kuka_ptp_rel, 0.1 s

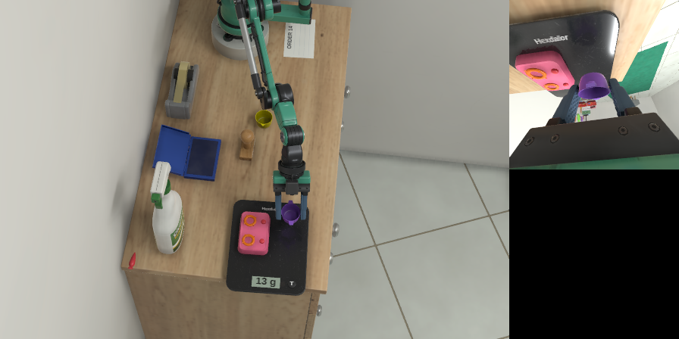R joints -21 59 114 -10 56 17, 524 179 79, 57 8 -82, -12 99 1, 41. Camera 1365 193 1698, -50 -6 -86, -12 99 1

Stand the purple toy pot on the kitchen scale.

GRIP(39.2)
